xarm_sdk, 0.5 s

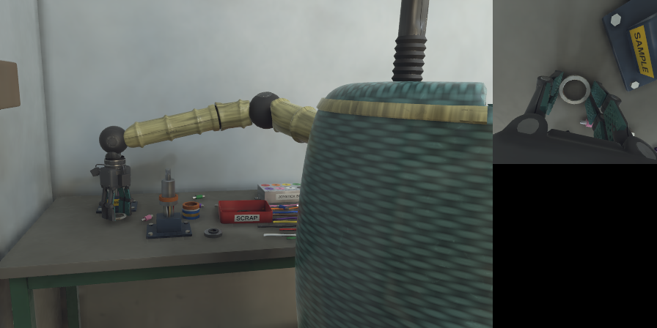R 899 -137 31, 0 1 -100, 0 -100 -1, 52. Base. Camera -58 634 433, 52 -83 -20, -85 -53 3
arm.set_servo_cartesian([899.0, -136.6, 31.0, -179.7, 0.0, 0.3])
arm.set_gripper_position(393)
base.move(0.0, 0.0, 0.0)

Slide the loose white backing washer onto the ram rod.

arm.set_servo_cartesian([895.2, -137.2, 140.9, -179.7, -0.1, 0.3])
arm.set_gripper_position(367)
